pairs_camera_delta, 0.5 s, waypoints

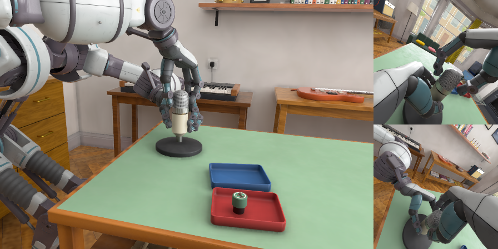R -21 -74 831, -2 96 28, 69 -19 70, 54, tips 22 21 153, 30 95 154, 6 96 155. L -20 -4 855, 1 68 -74, -100 -2 -3, 39, tips 22 -27 153, 31 -86 154, 6 -88 154. Camera 323, 3 -96 -29

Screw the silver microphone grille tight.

R: position x=+0 y=+1 z=-1 rotation rx=+1.6 ry=-35.2 rz=-10.1 grip=+1 thumb thumb_x=+0 thumb_y=+0 thumb_z=+0 index index_x=+0 index_y=+1 index_z=+1 middle middle_x=+0 middle_y=+0 middle_z=+0 | L: position x=+0 y=+6 z=+1 rotation rx=+0.8 ry=-0.1 rz=+0.3 grip=-14 thumb thumb_x=-3 thumb_y=-37 thumb_z=-12 index index_x=-1 index_y=+23 index_z=-7 middle middle_x=+1 middle_y=+13 middle_z=-4
